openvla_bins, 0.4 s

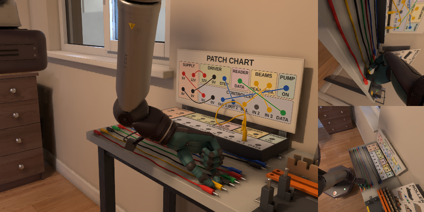R 118 163 657, 49 80 -36, 74 -17 65, 2, tips 15 34 125, 16 58 126, 6 44 74, -10 40 66, -22 38 59. Base. Camera 332, 1 -97 -25

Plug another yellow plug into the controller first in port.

128 125 128 128 128 128 0 128 135 126 129 121 125 128 129 124 128 128 125 129 128 125 128 128 128
